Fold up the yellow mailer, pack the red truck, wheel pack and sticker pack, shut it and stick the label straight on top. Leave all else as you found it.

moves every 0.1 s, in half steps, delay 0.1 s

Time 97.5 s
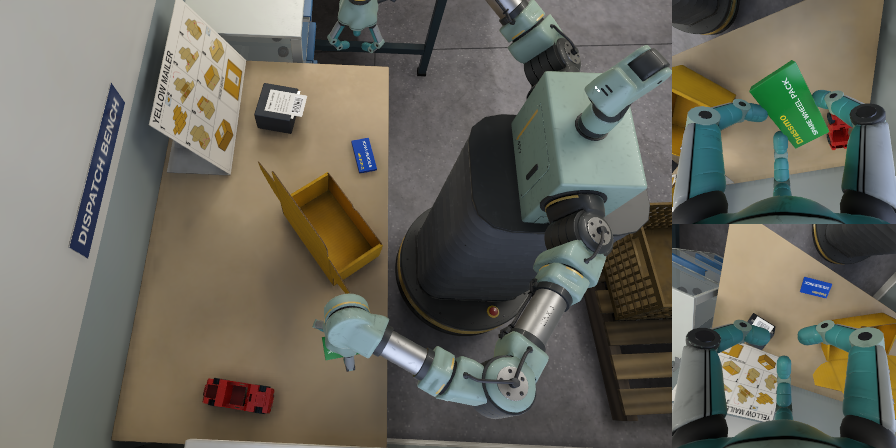C569 R517728451500600503490503401035t500475632i522512632m478513633e572689491 L510762284500600500518500402048t500543647i521483635m480483635e575710255

L560432615501486499500
L561444619501484499500
L559458625501484499500
L555472629501482499500
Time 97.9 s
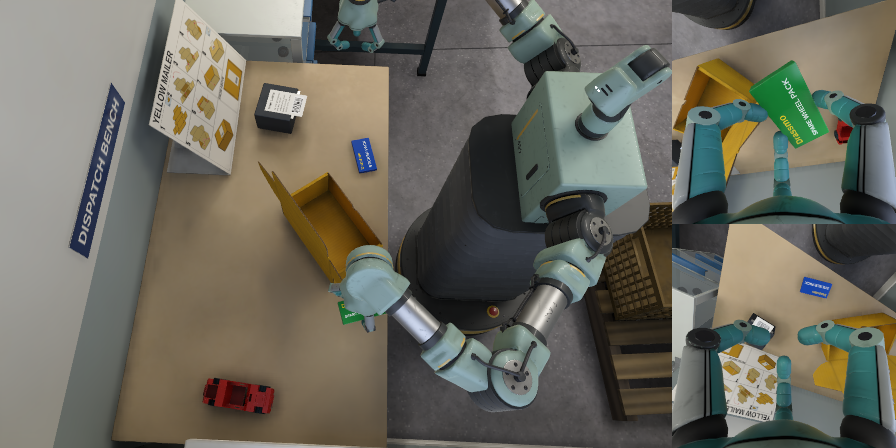C569 R517728451500600503490503401035t500475632i522512632m478513633e572689491 L519751302499600500526500404048t500543647i521483635m480483635e573705258

L545490634501482499500
L534506637501482499500e433498572
L518524637500482500500
L501540634500482500500
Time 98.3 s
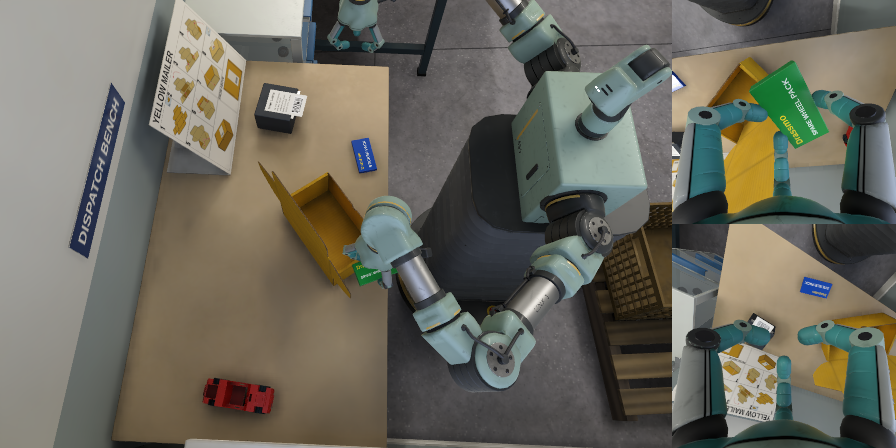C569 R517728451500600503490503401035t500475632i522512632m478513633e572689491 L526748323500600500536500407048t500543647i521483635m480483635e565703266

L482554628500482500500
L467562622503484500500
L452568611503486500500
L442572604503486500500
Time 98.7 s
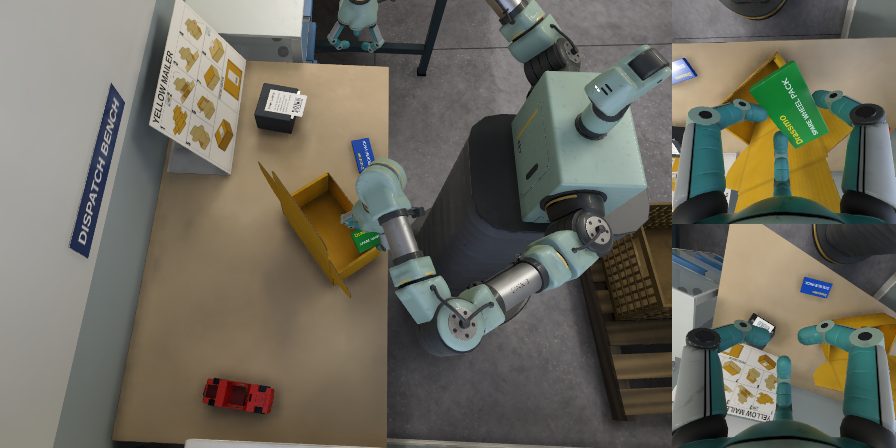C569 R517728452500600502490502401035t500475632i522512632m478513633e572689491 L524756344500600499545499411048t500543647i521483635m480483635e553706281

L432576595501488501500
L424578588501488501500
L418578582500490503500
L415578577500490503500
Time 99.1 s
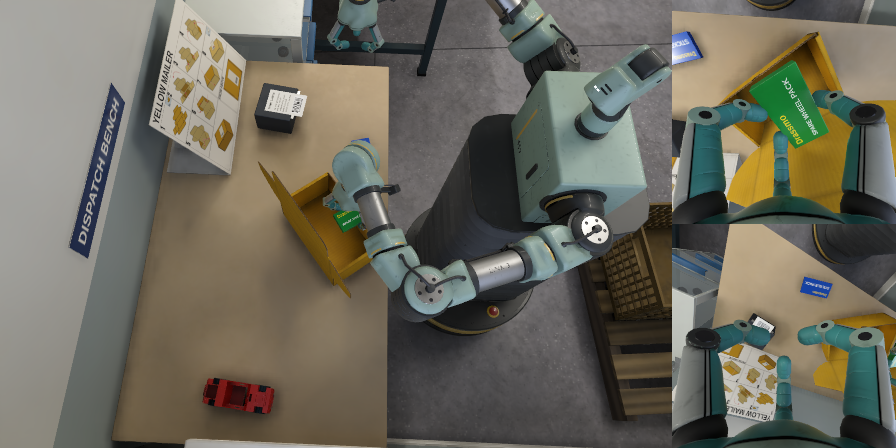C569 R517728452500600502490502401035t500475632i522512632m478513633e572689491 L514769361501600500551499414048t500543647i521483635m480483635e544714297

L411576573500492503500
L412572566501492501500
L434550545
hold
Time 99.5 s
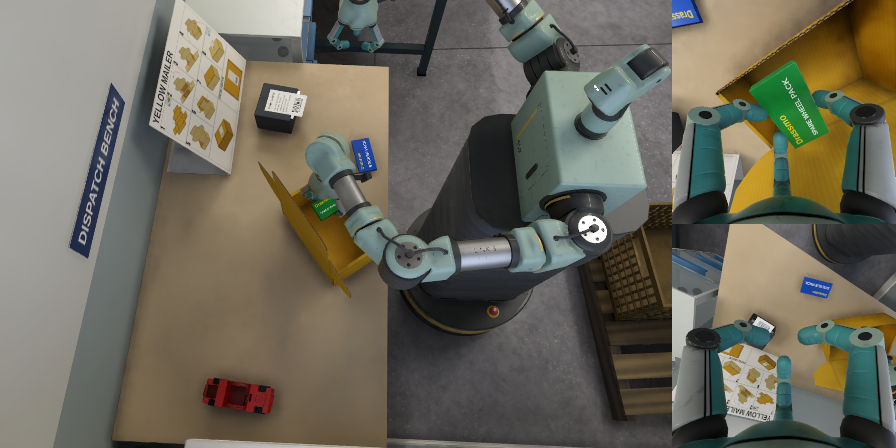C569 R517728452500600502490502401035t500475632i522512632m478513633e572689491 L499781373501600500556499417048t500543647i521483635m480483635e539722315

L489508503
L500498497500500503500
hold
hold
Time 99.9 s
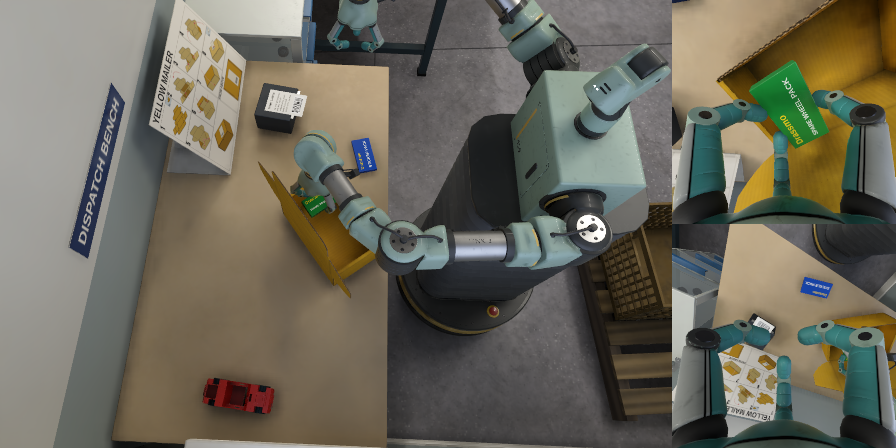C569 R517728452500600502490502401035t500475632i522512632m478513633e572689491 L494785376501600500557500418048t500543647i521483635m480483635e538725321

L499532499
L494568497500502500500
L497600497
L498608496
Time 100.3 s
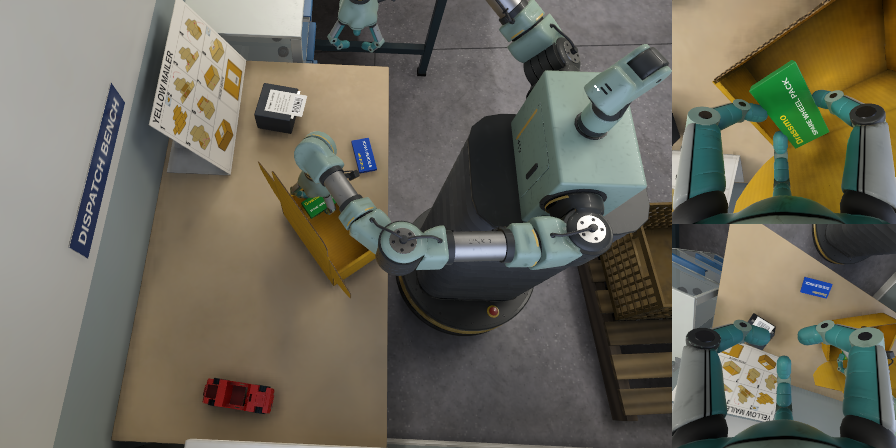C569 R517728452500600502490502401035t500475632i522512632m478513633e572689491 L494789376500600500557500418048t500543647i521483635m480483635e538727321

L503606497
L503602497
L503582497
L503558497
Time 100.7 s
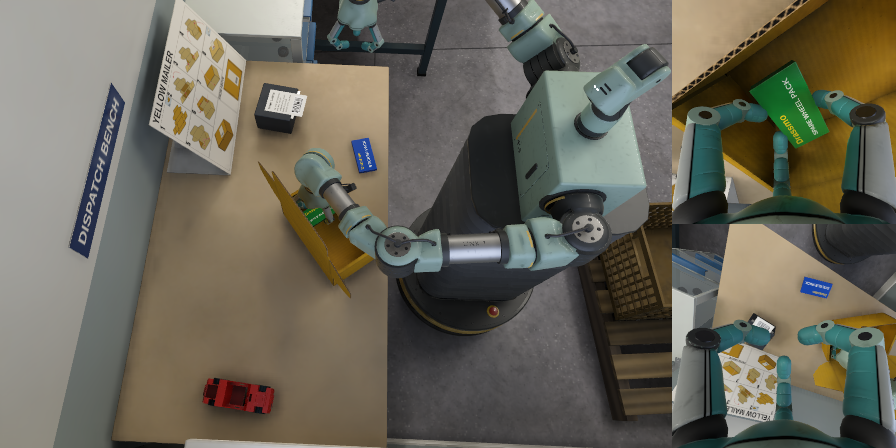C569 R517728452500600502490502401035t500475632i522512632m478513633e572689491 L493807376501600500556500417048t500543647i521483635m480483635e539738323

L503530500
L503512500
hold
L503498497
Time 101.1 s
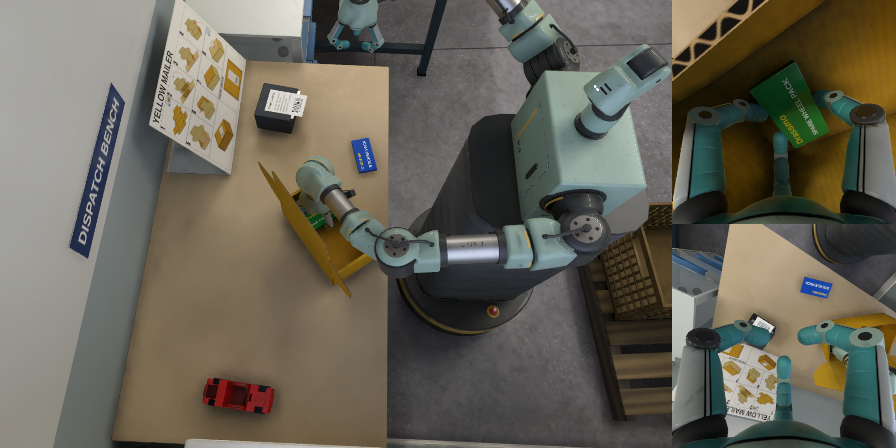C569 R517728452500600502490502401035t500475632i522512632m478513633e572689491 L493815376500600500556500417048t500543647i521483635m480483635e540743324

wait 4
L504496496
L504496493
hold
hold
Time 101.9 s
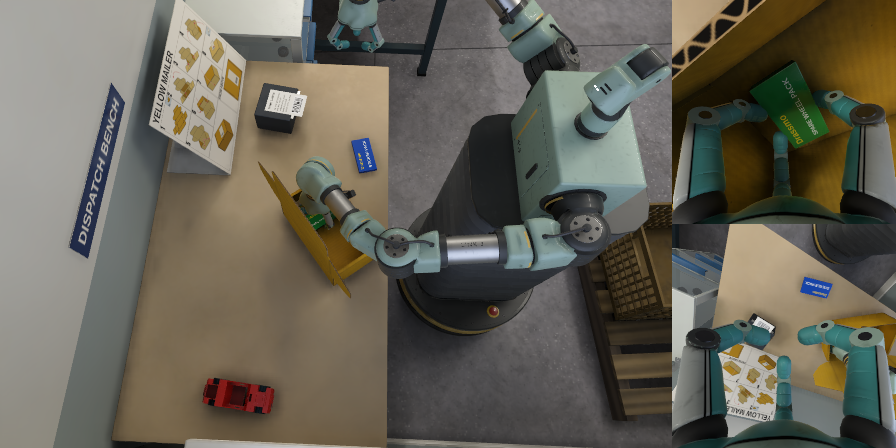C569 R517728452500600502490502401035t500475632i522512632m478513633e572689491 L493815376500600500556500417048t500543647i521483635m480483635e540743324

hold
R507516490500486500500t500498500i502501500m498501500 Lt500488498i497505498m503505498
R512536484500470500500t500492503i509506505m491505505 L504492498t500489498i500503501m500503501
R515554478500458500500t500488509i516510514m484509514 L504458498t500499499i510497507m490497507
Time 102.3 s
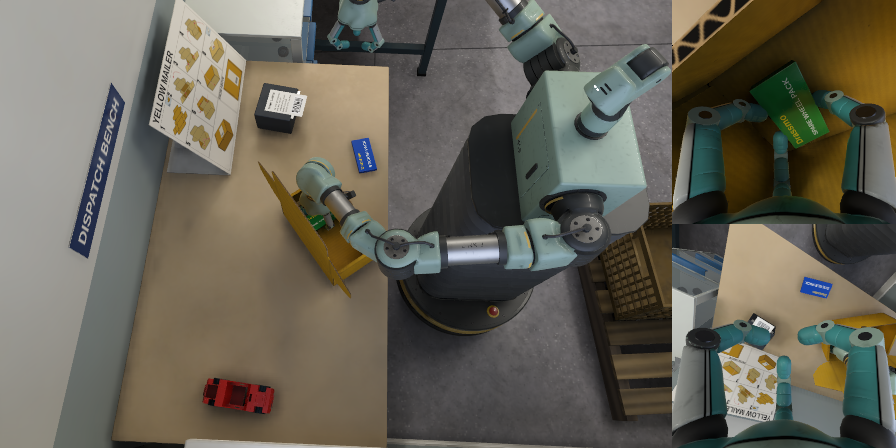C569 R517729452500600502491502400035t500474632i522512632m478513633e572689491 L493815375500600500556500417048t500544647i521483635m480483635e540743323

R513560477500452500500t500477514i518511512m482510512 L504420498t500505499i518493509m480492511
R515560475500452500500t500475511i521512508m479512508 L501386499t500508499i522490509m477490510
R516558474499452499500t500473506i520512503m479512503 L503374497t500521501i500504497m500504497
R516558474499452499500t500482501 L503372497t500513502i497504501m504505501
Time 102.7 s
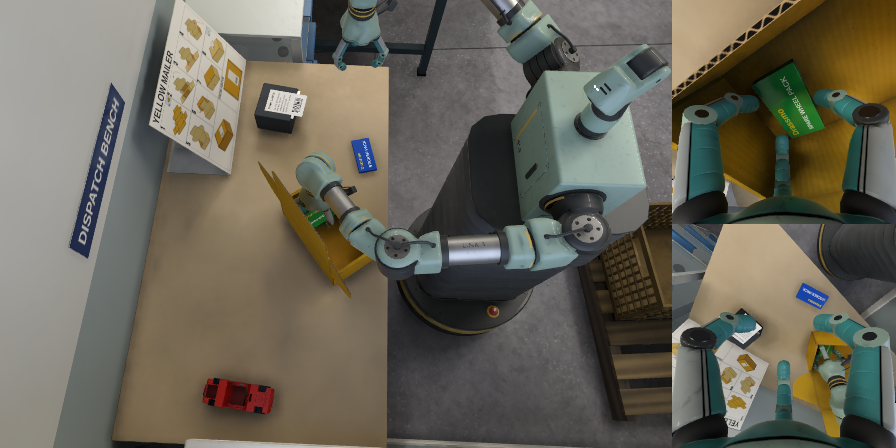C569 R519738448500600502515502401080t500452646i542524646m458524646e571694493 L493805376500600500556500417073t500547646i536477645m463476645e539737322

R515558475499452499500 L503378497t500510500i507498502m493498502
R515560475500452500500t500497499m497502499 L504410498t500494499m488494504
R515560475500452500500
R515560475500452500500 Lt500492499
